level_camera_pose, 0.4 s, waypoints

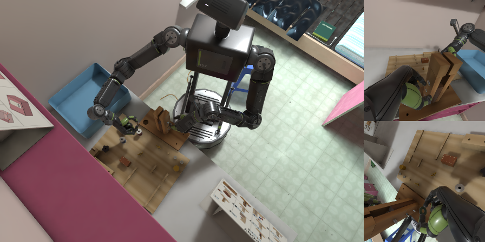R -220 1120 414, 85 37 38, -1 73 -68, 11, tips 17 26 107, 19 59 108, 7 45 64, -10 42 57, -22 41 52. L -36 1095 420, -55 74 39, 57 0 82, 15, tips 15 -25 124, 15 -68 125, 7 -43 74, -10 -40 66, -21 -39 59. Base. Camera 1261, 1 93 36, 100 -1 0
R445780353585537538499573432011t500500500i500500500m500500500r500500500l500500500 L491774355445574539557500582015t500500500i500500500m500500500r500500500l500500500 B500500500

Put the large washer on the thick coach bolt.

R455777360596518519491591459000t500502498i501494497 L491774355445574539557500582014l500500499
